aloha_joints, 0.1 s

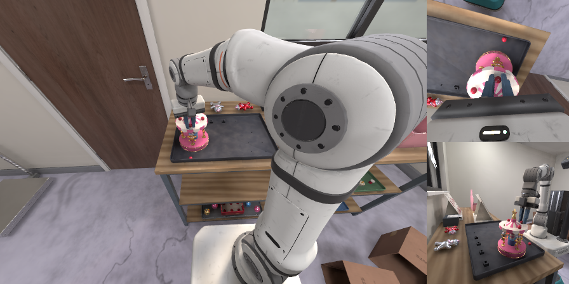R joints -30 4 104 -2 63 12, 470 225 155, 17 5 -98, -32 95 0, 15. Torso joints 334. Base. Camera 5 147 518, 71 -3 -71, -4 -100 0
[-0.519, 0.070, 1.806, -0.040, 1.094, 0.211, 0.13, 0.334, 0.000, 0.000, 0.000]

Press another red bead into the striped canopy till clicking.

[-0.519, 0.070, 1.796, -0.041, 1.108, 0.211, 0.00, 0.334, 0.000, 0.000, 0.000]
